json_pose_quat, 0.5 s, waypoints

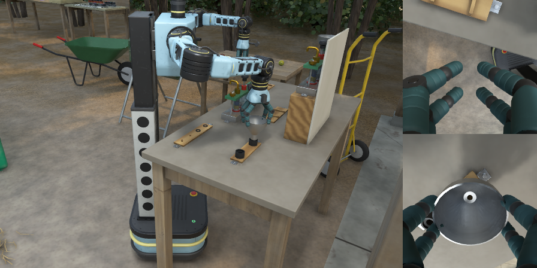R 372 -325 956, 0 0 -100, 96 28 0, 71, tips 19 -43 130, 19 44 131, -19 45 132, -19 -43 131. L 403 360 1009, 0 0 -100, -32 -95 0, 16, tips 18 16 131, 19 -16 131, -19 -16 131, -19 16 131. Base. Camera 117 -1476 1481, 3 89 -46, 100 -2 3
{"right": {"position": [0.372, -0.325, 0.956], "rotation": [0.003, 0.599, 0.801, 0.000], "gripper": 0.071, "thumb": [0.019, -0.043, 0.130], "index": [0.019, 0.044, 0.131], "middle": [-0.019, 0.045, 0.132], "ring": [-0.019, -0.043, 0.131]}, "left": {"position": [0.403, 0.360, 1.009], "rotation": [0.002, 0.987, -0.161, -0.001], "gripper": 0.016, "thumb": [0.018, 0.016, 0.131], "index": [0.019, -0.016, 0.131], "middle": [-0.019, -0.016, 0.131], "ring": [-0.019, 0.016, 0.131]}, "base": [0.000, 0.000, 0.000]}

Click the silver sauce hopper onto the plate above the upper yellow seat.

{"right": {"position": [0.395, -0.239, 1.030], "rotation": [0.002, 0.468, 0.884, 0.003], "gripper": 0.056, "thumb": [0.018, -0.007, 0.122], "index": [0.019, -0.013, 0.109], "middle": [-0.019, -0.011, 0.112], "ring": [-0.019, 0.012, 0.110]}, "left": {"position": [0.402, 0.360, 1.010], "rotation": [-0.001, 0.986, -0.167, -0.001], "index": [0.019, -0.015, 0.131], "middle": [-0.019, -0.017, 0.131]}}
